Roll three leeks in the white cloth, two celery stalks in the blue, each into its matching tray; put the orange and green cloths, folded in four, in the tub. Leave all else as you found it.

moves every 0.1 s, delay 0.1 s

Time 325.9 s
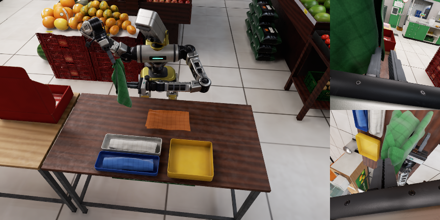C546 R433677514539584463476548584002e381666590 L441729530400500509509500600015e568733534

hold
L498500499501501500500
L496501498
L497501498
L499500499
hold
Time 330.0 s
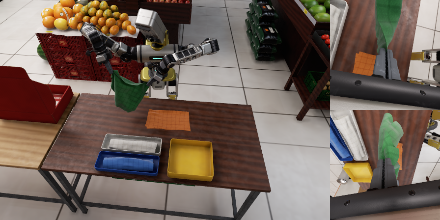C546 R425698517527596489500512599002e382666587 L478717516446584505509500600002e569669550

R496509501505504500500 L502483495498500487500
R497509501505504501500 L502482495499500487500
R497508501505503501500 L501482496499500488500
R497507501504503500500 L501484497499500490500
R498505501503502500500 L500488498499500492500
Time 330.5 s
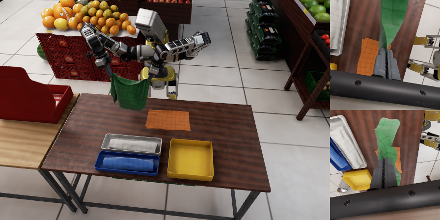C546 R423702518526597496507503600002e382666585 L479707514467594503509500600002e556662553

R499504501502501501500 L500492498499500494500
L500495499
hold
hold
hold
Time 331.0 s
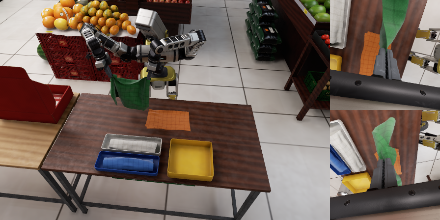C546 R423704518525597498509500600002e382666585 L479704513474596502509500600002e552661553

hold
hold
hold
hold
hold
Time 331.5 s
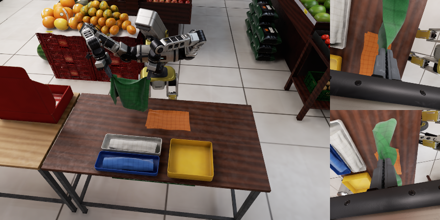C546 R423704518525597498509500600002e382666585 L479704513474596502509500600002e552661553

hold
hold
hold
hold
hold
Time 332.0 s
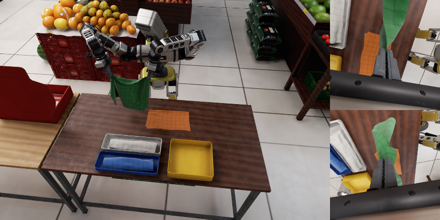C546 R423704518525597498508500600002e382666585 L479704513474596502509500600002e552661553

hold
hold
hold
hold
hold
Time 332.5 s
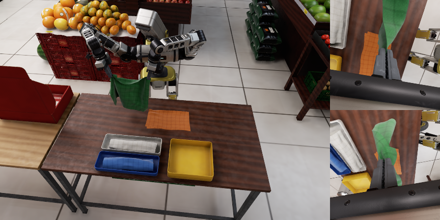C546 R423704518525597498508500600002e382666585 L479704513474596502509500600002e552661553

hold
hold
hold
R499500500 L505500499
R497500500500501499500 L511501498
R496500500 L517501498
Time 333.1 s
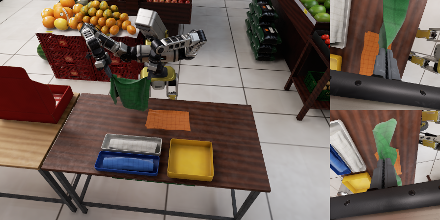C546 R422704518526597497509500600002e382666585 L481704513474596502509501600002e554662553

R496500500 L519500498501500499500
R497500500 L518499498
R497501500 L516500498
R497501501501500500500 L512500499e508499504
R498500501 L509500499e505499504
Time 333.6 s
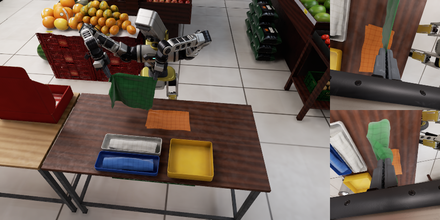C546 R421704518526597498509500600002e381667585 L490704512474597503509500600002e561662554

L505500499
hold
hold
hold
hold
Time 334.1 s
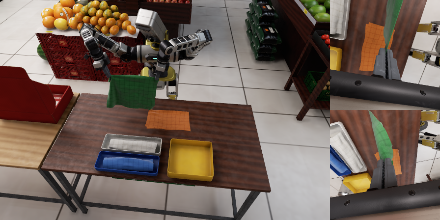C546 R421704518526597498509499600002e381667585 L491704512474597503509500600002e561662555

hold
hold
hold
hold
hold
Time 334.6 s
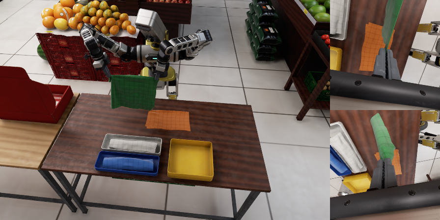C546 R421704518526597498509499600002e381667585 L491704512474597503509500600002e561662555

hold
hold
hold
hold
hold
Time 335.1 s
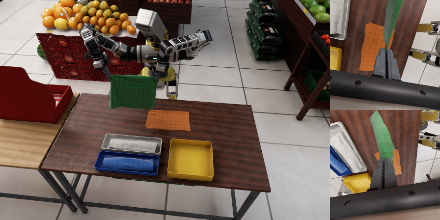C546 R421704518526597498509499600002e381667585 L491704512474597503509500600002e561662555

hold
hold
hold
hold
hold
